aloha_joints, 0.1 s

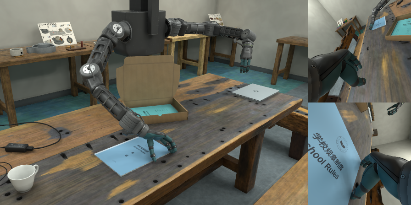R joints 34 51 -46 61 -61 46 51, 620 -409 12, 60 -1 -80, 6 100 4, 92, tips 12 -7 123, 19 100 125, 4 100 125, -13 100 122. L joints 68 78 -68 95 113 -64 -48, 519 394 252, -1 -1 -100, -53 85 0, 34, tips 15 -22 125, 21 -71 126, 4 -71 125, -13 -72 121. Torso joints 338. Base. Camera 1365 -1209 711, -66 65 -38, 69 72 3
[1.186, 1.369, -1.194, 1.665, 1.968, -1.120, -0.840, 0.35, 0.015, -0.022, 0.125, 0.021, -0.071, 0.126, 0.004, -0.071, 0.125, -0.013, -0.072, 0.121, 0.586, 0.896, -0.805, 1.061, -1.063, 0.801, 0.892, 0.96, 0.012, -0.007, 0.123, 0.019, 0.100, 0.125, 0.004, 0.100, 0.125, -0.013, 0.100, 0.122, 0.338, 0.000, 0.000, 0.000]

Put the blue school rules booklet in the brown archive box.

[1.186, 1.373, -1.194, 1.669, 1.968, -1.121, -0.839, 0.35, 0.015, -0.023, 0.125, 0.021, -0.071, 0.126, 0.004, -0.071, 0.125, -0.013, -0.071, 0.121, 0.498, 0.971, -0.793, 1.178, -1.018, 0.884, 0.795, 0.92, 0.020, -0.004, 0.124, 0.023, 0.098, 0.126, 0.004, 0.100, 0.125, -0.013, 0.100, 0.122, 0.338, 0.000, 0.000, 0.000]
